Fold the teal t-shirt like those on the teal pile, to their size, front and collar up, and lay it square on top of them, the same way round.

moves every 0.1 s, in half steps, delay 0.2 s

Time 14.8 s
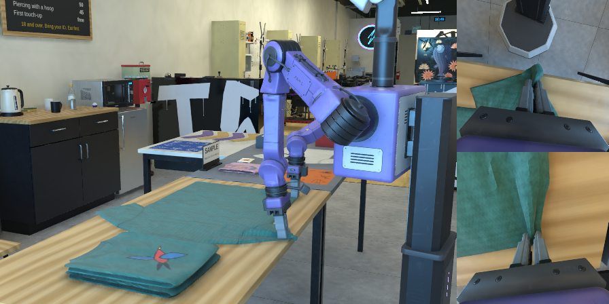C511 R568636740499600501538500592005e638536746 L544636621516599494461500408004e539498618

hold
R500506500500500500500
L500504500498500500504
hold
R500506500500500500504
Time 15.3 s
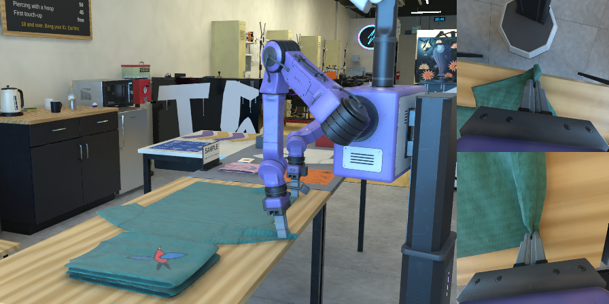C511 R568636740500600500539500592003e638536746 L544636621516598494461501408004e538498617

hold
hold
hold
R500500500496500496500 L498492500498500498500
R500494498495500492500 L498480500498498496500
R498488500495500490500 L496468502496498494500
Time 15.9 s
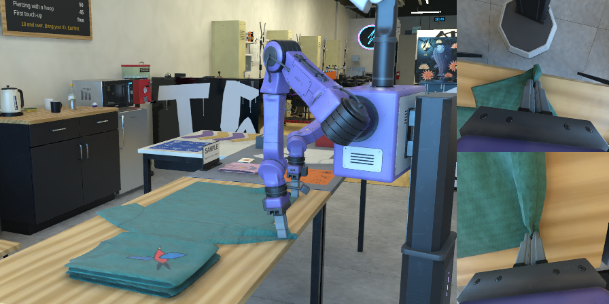C511 R568636740499600501539500592004e638536746 L544636621516598494461500408004e539498618

R498482500495500490500 L496458502496500494500
R496478502497500490500 L492452501496500494500
R496476502497500490500 L490450503497500492500
R492476503497498490500 L484448505497500492500
R490476503495500488500 L479446509497500492500e508468468
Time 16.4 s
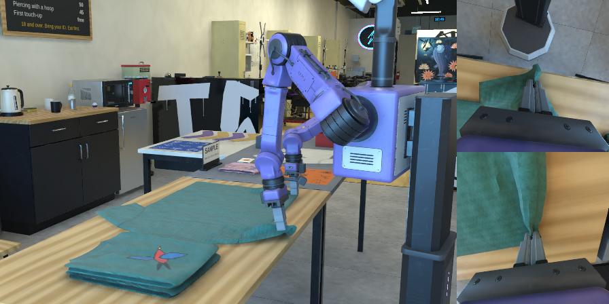C511 R567634741506600497539500592004e636535745 L543629622520598492462500408004e543493616

R488474505495500488500 L475446510497500492500e504470468
R488474505495500488500 L471446512497500490500e504474470
R486474507495500488500 L465446514497500490500e505480478
R484476507495500486500 L459446515495500490500e503484480
R479476509495500486500 L455448517495500490500e499490484
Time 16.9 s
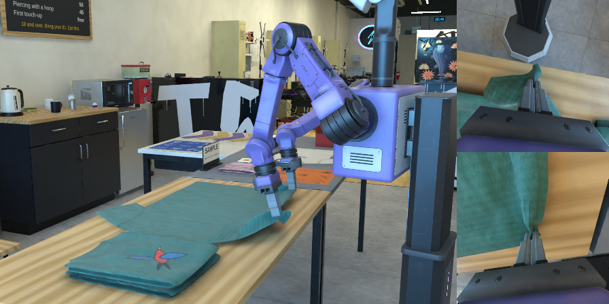C511 R565629741514599494539500592004e631532745 L538618624526596490462500408004e545487610

R477478509495500486500 L451452519495500490500
R475478510495500486500 L447456521497500490500
R473480510495498486500 L442458522497500490500
R473482510495498488500 L440462524497500492500
R471484510495500488500 L438466524495500492500
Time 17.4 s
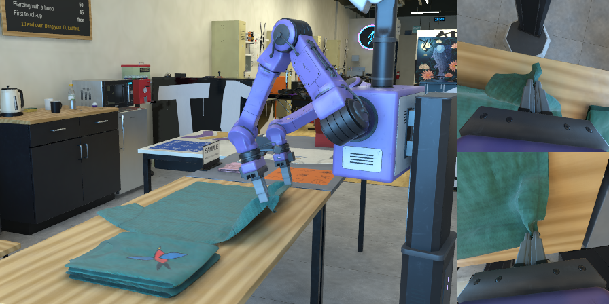C511 R561624743524597490539500592004e623531743 L529608628532594487462500408004e545485606

R471486512495500488500 L438472526495500492500
R471488512495500488500 L436476526497500490500
R471490512495500488500 L436480526497500492500
R471492510495500488500 L436486526497500492500
R471494510497500488500 L438490524497500492500
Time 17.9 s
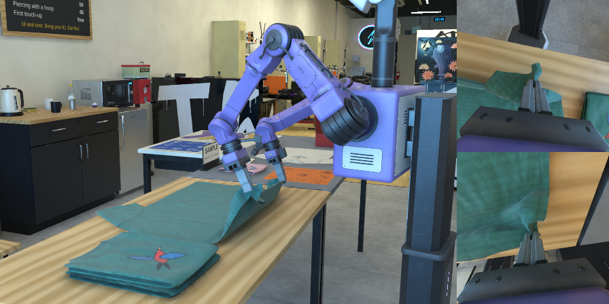C511 R556621746532594486538500592004e612532739 L516602633539591484462500408004e539488606

R473496510497500488500 L440494524497500492500
R475498510497500490500 L444496522497500492500
R477498509497500490500 L447500521
R479500509497500492500 L453502519498500494500
R482500507497500492500 L459504517498500496500
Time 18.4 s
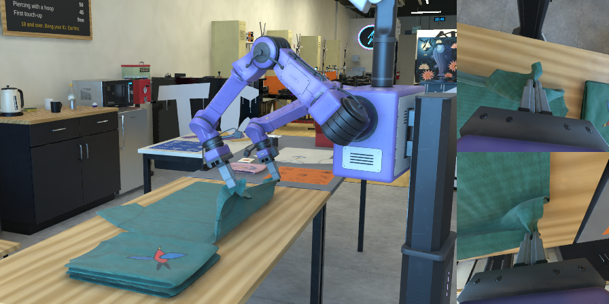C511 R550620748540590483539500592004e602535734 L504600638544588482462500408004e531496607

R486500505 L471502512
hold
L494500502
hold
hold
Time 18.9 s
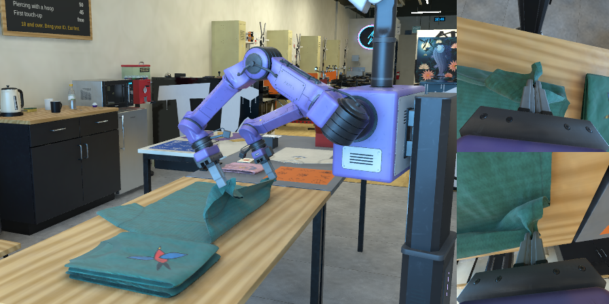C511 R547620749544588481539500592004e594539729 L497600640546587481462500408004e526503609

hold
hold
hold
hold
hold
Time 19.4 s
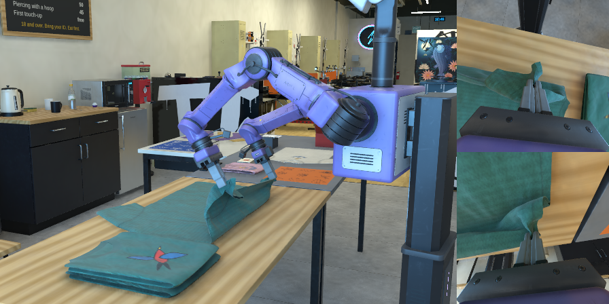C511 R547620749544588482539500592004e594540728 L497600640546587481462500408004e525503609

hold
R502500500
R502500498 L502500498 B501500500
R504500496 L504500496 B502500500
R506500494 L508500497 B504500500
R508500495 L508500495 B505500500
R510500495 L511500493 B505500501
